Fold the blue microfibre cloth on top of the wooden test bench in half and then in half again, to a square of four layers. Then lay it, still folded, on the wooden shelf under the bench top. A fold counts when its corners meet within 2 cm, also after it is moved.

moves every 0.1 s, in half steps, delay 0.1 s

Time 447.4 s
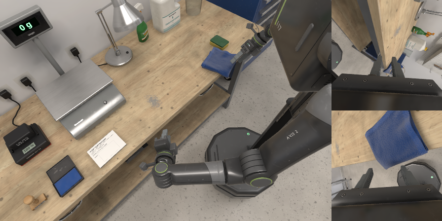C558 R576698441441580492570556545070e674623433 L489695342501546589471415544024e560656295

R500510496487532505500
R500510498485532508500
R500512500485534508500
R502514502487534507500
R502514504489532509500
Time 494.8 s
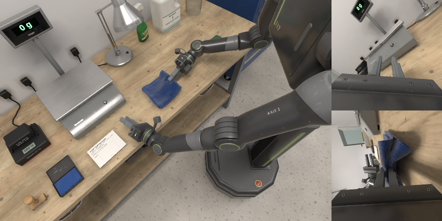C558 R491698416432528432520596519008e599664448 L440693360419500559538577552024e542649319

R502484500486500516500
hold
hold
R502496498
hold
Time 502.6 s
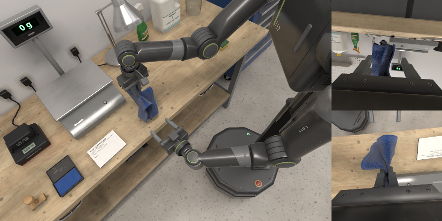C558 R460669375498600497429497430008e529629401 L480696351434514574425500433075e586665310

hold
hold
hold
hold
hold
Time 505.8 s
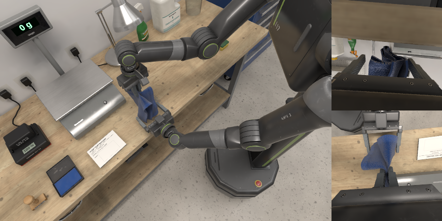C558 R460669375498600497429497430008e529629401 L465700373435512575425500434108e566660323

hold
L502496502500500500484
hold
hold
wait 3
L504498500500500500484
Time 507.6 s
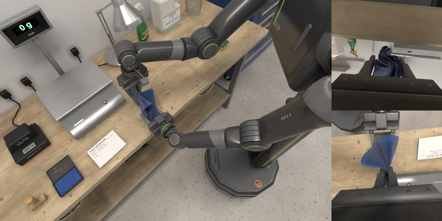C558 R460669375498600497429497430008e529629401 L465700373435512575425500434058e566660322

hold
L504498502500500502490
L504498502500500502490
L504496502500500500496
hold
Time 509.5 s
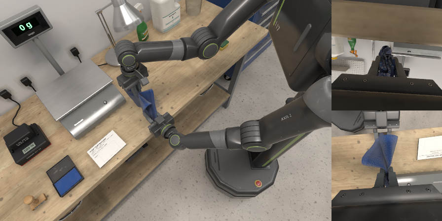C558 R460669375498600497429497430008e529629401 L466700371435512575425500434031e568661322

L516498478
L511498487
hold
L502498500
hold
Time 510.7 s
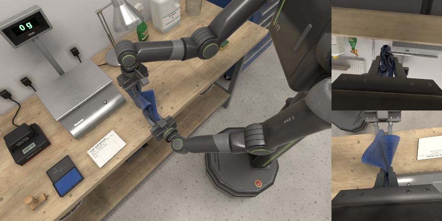C558 R460669375498600497429497430008e529629401 L468700368435512575425500434031e570662320

R506498503502476500500 L497498492498506500500
R508498503502470498500 L495496490498506498500
R506498503502470498500 L495496492498506498500
R507498505500470500500 L495498490498506498500
R507498505500470500500 L495498490498506498500
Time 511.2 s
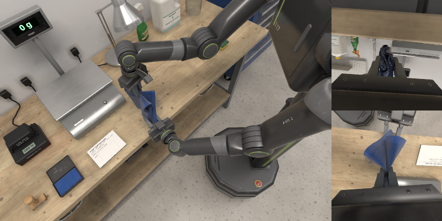C558 R461669376499600498446498416008e529629401 L466700366439514578422500438031e566660317

R509498505500470500500 L495498492498506500500
R507498505502472500500 L495498492498506500500
R506498503500482500500
R504498502 L502496500500502500500
L504498502
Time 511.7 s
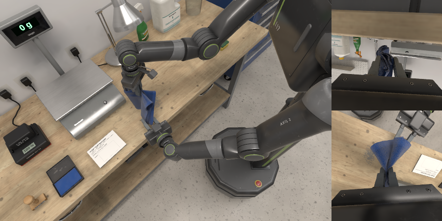C558 R461669376499600498465498406008e530630401 L464700364442515580419500442031e562659314

hold
hold
hold
hold
hold
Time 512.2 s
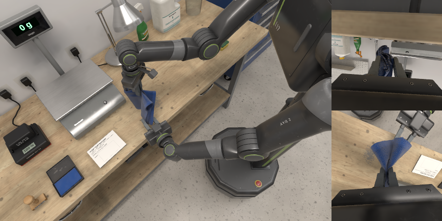C558 R462669376500600498465498406008e530630401 L464700364443515580419500442031e562659314

hold
R498498498502486500500 L502498502500508498500
R491498493502472500500 L500498504498514498500
R489496491502466500500 L498498502498516500500
R489498491500466500500 L500500500498516498500
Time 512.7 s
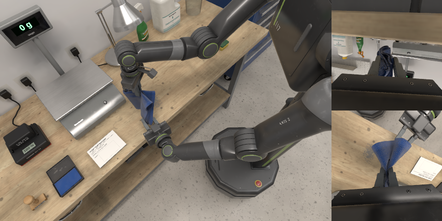C558 R460669375500600500480500402008e528627401 L464700364450516585414500449031e557657313

R489498491500466500500 L502498500498518498500
R493496493502470500500 L502496502498516500500
R498496496500480502500 L502496502500510500500
hold
hold
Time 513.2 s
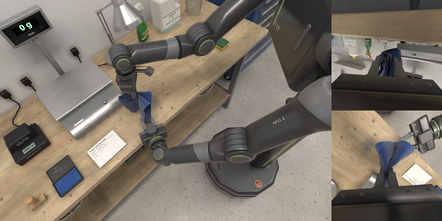C558 R457669373500600500501500400008e525624400 L463700364459517590409500459031e549653311

hold
hold
hold
L504496504
hold
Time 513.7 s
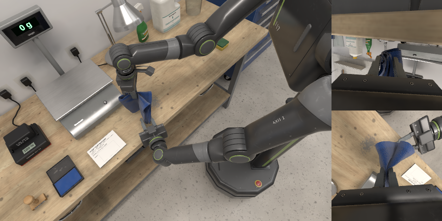C558 R457669373500600500501500400008e525624400 L463700364459517590409500459031e550653311

hold
hold
hold
hold
L506496501500500500493
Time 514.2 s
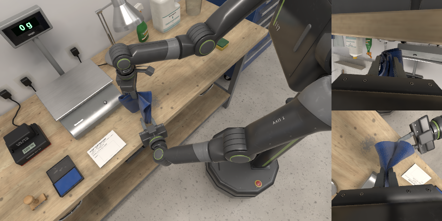C558 R457669373500600500501500400008e525624400 L464700364459517590409500459031e550653311

L508496503500500500486
L508496503
L506496503
hold
hold
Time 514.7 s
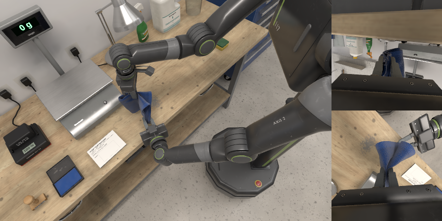C558 R457669373500600500501500400008e525624400 L465700365459517590409500459017e551654312

L504498502500500500491
L506496501500500500491
L506496503500500500495
L504498504500500500495
L504498502500500500495
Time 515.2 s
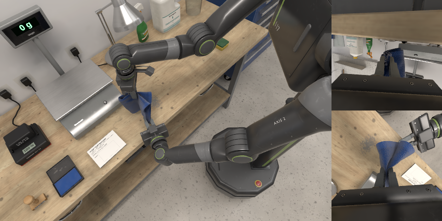C558 R457669373500600500501500400008e525624400 L465700365460517590409500459010e552654312

hold
hold
L502496502498500500495
L502496502498500500495
hold
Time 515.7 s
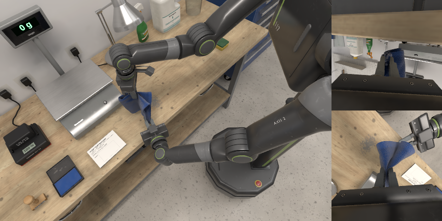C558 R457669373500600500501500400008e525624400 L465700365460518590409500459009e552655312

hold
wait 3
R500498500500514500500 L502496500502494500500
R496498498500530502500 L500496498502490500500
R496496498500536502500 L500498498502490498500
R496496498498536502500 L500496498502490498500
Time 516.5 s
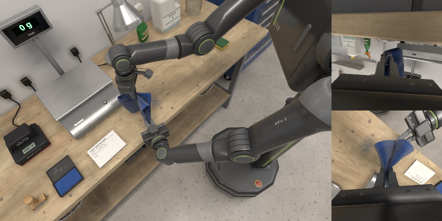C558 R456669372499600500483500402008e524622400 L464700364455517588411501454009e554656312

R496498500498538502500 L500498498502488500500
R498500500500540502500 L500498498502488500500
R498500500500538502500 L498496498502488500500
R498500500498538502500 L500498496502486500500
R498498500496538502500 L500498496500486500500
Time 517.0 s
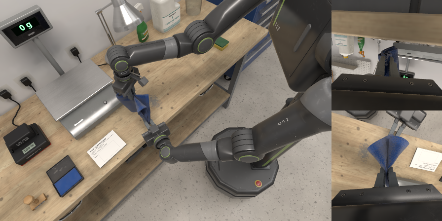C558 R454670372498600500446499416008e523620400 L463700363445516582417502444009e559658313

R500500500496538502500 L498498496500486500500
R502504502496538502500 L497498494500484500500
R504508504494534501500 L497500494498482504500
R511514509494518503500 L498510496489484513500
R518524518494502505500 L500518496482488522500
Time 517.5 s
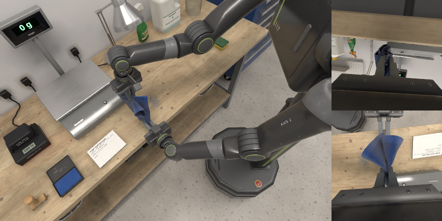C558 R454672372496600497427495432008e525623401 L462702362435516574425496434009e564660315

R524526521492494505500 L500518498477492525500
R527524523492492505500 L502514500473496527500
R527522525493494507500 L504508502473498527500
R527520527491496509500 L506504503473500527500
R531520529489496511500 L509500505473500527500
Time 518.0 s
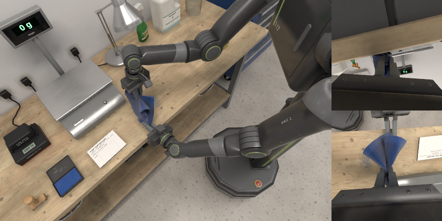C558 R460679378490599490431486429008e535637405 L462706361428515568432463437009e565660317

R531520529487496513500 L511498505473502525500
R531518531484498516500 L513498507473504525500
R531514531483500514500 L513498509473504525500
R520508520489500509500 L509498505484502516500
hold
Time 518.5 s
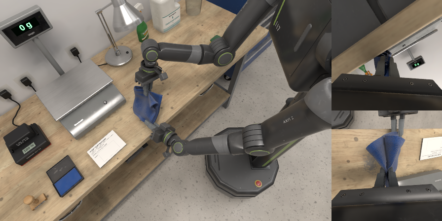C558 R468683386479595478435470430008e549650410 L465706363427515566441437449009e568661319

hold
hold
hold
L504496502
hold
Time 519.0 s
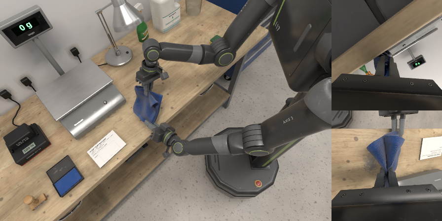C558 R467683386479595478435470430008e549650410 L464706363427515566441437449009e568661319

hold
hold
R502498500498498502500
hold
hold
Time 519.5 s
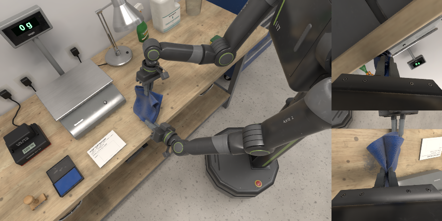C558 R467683386479595477436469430008e549650410 L464706363427515566441437449009e568661319

hold
R502498502500500500500
hold
R502498500
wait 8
R513508511491500509500 L506498501487502511500
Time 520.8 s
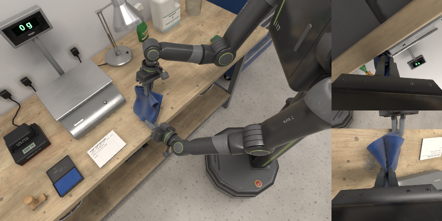C558 R467684386479595477436469430008e549650410 L464706363427515566441436450009e568661319

R525520523482500516500 L511498505476506521500
R529526527478498518500 L513498507473506525500
R525524525480498518500 L513496507473506525500
R522528522482500518500 L511498505472506523500
R520530520482500518500 L509500505472506523500
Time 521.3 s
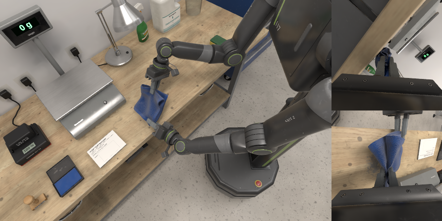C558 R474690392466586462442449436008e564659418 L467706364427516567454417470009e571662320

R520532518480500518500 L511502505472506523500
R520532518480500518500 L512502503472506523500
R520534516482500518500 L513500505472506523500
R518536514482500516500 L511500505472506523500
R515540512482500516500 L511502505472506523500
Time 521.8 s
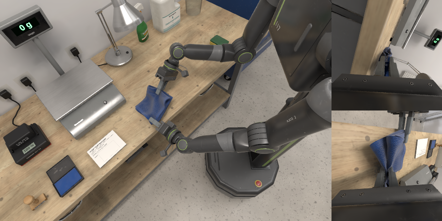C558 R479700396453572449452431447008e577663427 L469707365427517566473404495009e573662321

R513538511482500516500 L511504505474506521500
R509522507 L508502503485504514500
R504506502496500504500 L504498500495502507500
hold
hold
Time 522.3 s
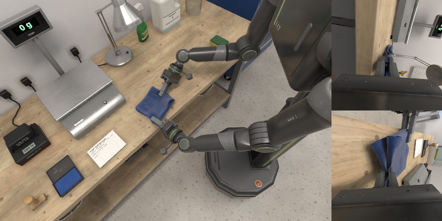C558 R480706398448564443457423452008e582664430 L470708366427517566483402507009e574662322

hold
hold
L502498498
R500496498
hold
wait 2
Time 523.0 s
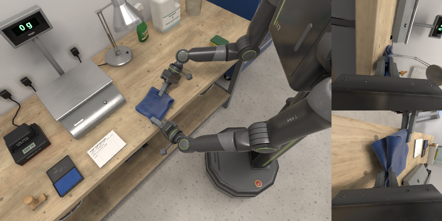C558 R480706398448564443457423452008e581664430 L470708366427517566483402507009e574662321

hold
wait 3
R504472500500500500500 L502474500502500498500
R506446497 L504450500504500498500
R508438497502502498500 L506440497504500498500
R508438495 L508442497504500498500
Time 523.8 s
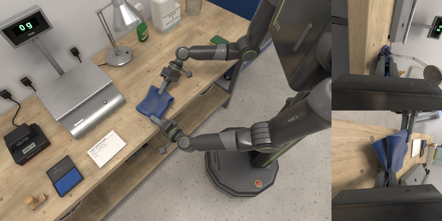C558 R480697398449565444456424452008e582664429 L470700366428518567480402505009e579663322

R508438495500502500500 L508444499504500498500
R508440495500502500500 L508446499506500495500
R510440497500502500500 L510446499506502495500
R512440495500502500500 L512448499506502495500
R513440495500502500500 L514448497508502495500
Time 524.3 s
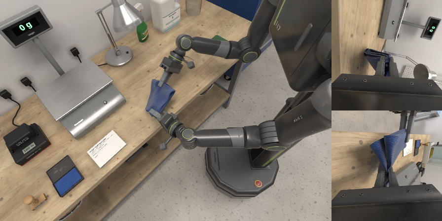C558 R483680397448566446454425452008e581664427 L472685365429518568476403500009e584664324

R513444495500502500500 L514454497508502495500
R510464495 L510472497
L504490500
hold
hold
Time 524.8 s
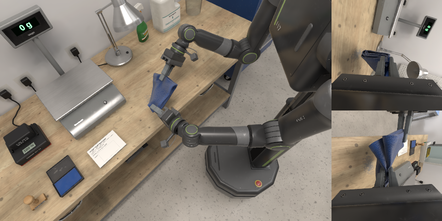C558 R484673396448567447453426452008e580664425 L474679365430517569474404498009e586664324

hold
R504498500
hold
R504498500
L502498500
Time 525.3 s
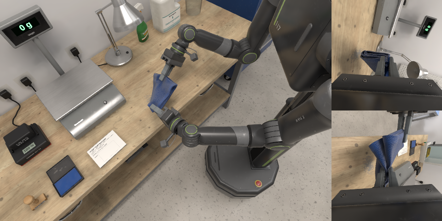C558 R484673396448567447453426452008e581664425 L474679365430517569474404498009e586664324

hold
hold
R539500492490500501500 L540494494502502502500
R577502484480498500500 L577490486502504504500
R592500480476498501500 L595488482500506504500
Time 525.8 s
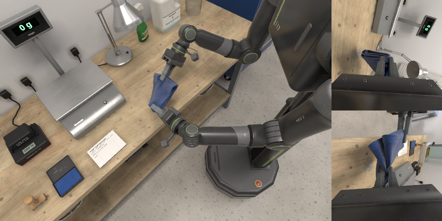C558 R489674395448564444453424455008e589665424 L479679364430517570474403497009e594665325

R590496480476496503500 L593488484500506504500
R585498483478496502500 L587492485500508504500
R583498483478496500500 L583494483500508502500
R583496483478494500500 L583494483498508502500
R585494485478494500500 L587492485498508504500
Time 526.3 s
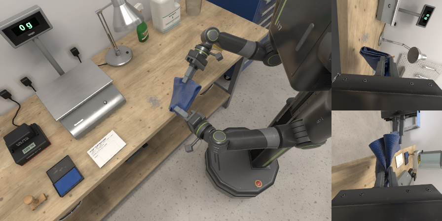C558 R516673389450550429456415472008e613663419 L506676359435516574477403500009e615663324

R587492487478494500500 L589490486498510504500
R589492488478494500500 L589488486498510502500
R587492489478492498500 L589486488498510502500
R584492491478492498500 L587486491498512502500
R584492493478492498500 L586484491498510502500
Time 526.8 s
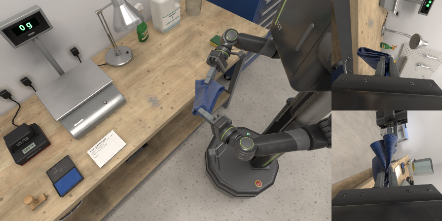C558 R537671386455536418456411485008e635656417 L528673355440516579479402503009e634656322

R588494493479494496500 L586480493498508502500
R590492494481496496500 L586478495498506502500
R588490495481498496500 L586476495496506502500
R586486495483498496500 L586474497
R584482497485500496500 L584474497496504500500
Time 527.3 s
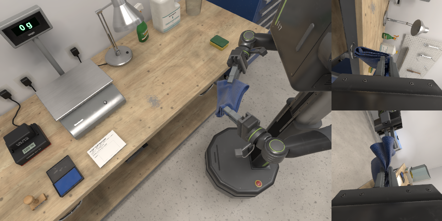C558 R563668384459522411453412499008e654643414 L554667353445517582480402507009e654644324

R582476497486502498500 L580474497496502500500
R574474498488502497500 L574476496494502499500
R544482499492500497500 L546484497
hold
hold
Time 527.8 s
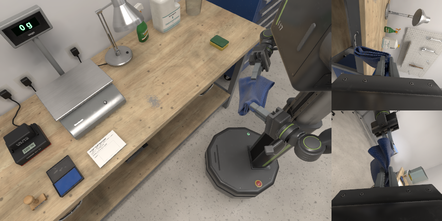C558 R579663383459516410452413507008e666631411 L570662353446519582480403510009e666631327

R494502501
hold
hold
L502500500
hold
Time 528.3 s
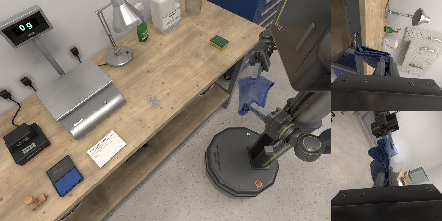C558 R579664383459516410452413507008e666631411 L569662353446520582480403510009e666631327

L498500500
hold
R496502500 L498502500
R498506500e500508502 L498508500e500508498
R498514502e502516502 L498514500e500516498
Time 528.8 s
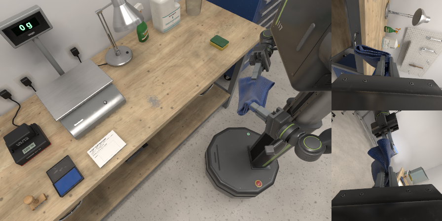C558 R578664383459516410451413507008e665632411 L569662353446520582480403510009e666631327

R498522502e502522502 L498522500e500524498
R498528500e500530500 L498528500e502530498
R498534500e500536500 L498536498e502536498
R498542500e500540502 L498542498e500540498
R498548500e498542504 L500548500e500542498
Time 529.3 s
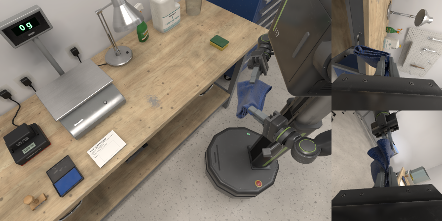C558 R578674383459516410451413507008e665640411 L569672353446520582480403510009e665640327

R498548502e498542502 L500550500e498542498
R498542502e500540502 L498542500e500542498
R498540500e500540500 L498540500e500542498
R498540500e500540500 L498540498e500540498
R500538500e502538502 L498538498e502540498
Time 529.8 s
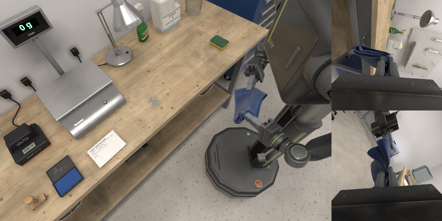C558 R578685383459516410452413507008e665652411 L569683353446520582480403510009e665652326

R500538502e502538502 L498538500e500540500
R498540502e500540502 L500540500e500540500
R498540500e500540500 L500540500e502540498
R498540500e500540500 L498542500e500540498
R498538500e500538502 L498540498e500540498
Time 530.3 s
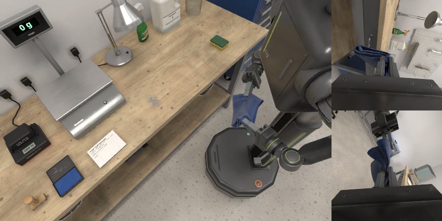C558 R578696383459516410452413507008e665663411 L569694353446519582480403510009e665663327

R498538500e500538502 L498538498e500540498
R498538500e500538500 L500538500e502538498
R498538502e502538502 L500538500e500538500
R498538502e502538502 L498538500e500540500
R500538500e502538500 L498538500e500540498
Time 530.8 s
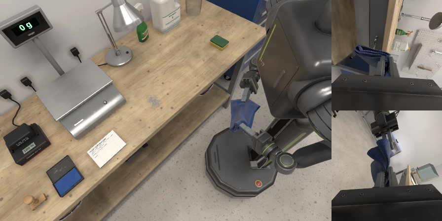C558 R578708383459516410451413507008e665674411 L569706353446520582480403510009e665673327

R500536500e502538500 L498538500e500540498
R498540500e500540502 L500540498e500540498
R498540502e500540502 L500540498e502540498
R498540502e500540502 L498542500e500542498
R498538500e500540500 L498538500e500540500
